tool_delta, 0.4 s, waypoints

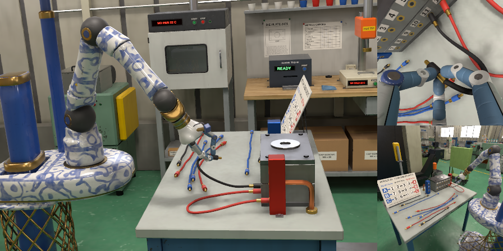R 36 531 1590, 53 83 17, -80 55 -23, 8, tips 0 -14 142, 12 3 144, -9 3 143. Base. Camera 1525, -2 26 97, 100 6 0

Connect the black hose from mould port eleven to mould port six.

R526490506502526542507t500506498i469493476m527492480 B500500500
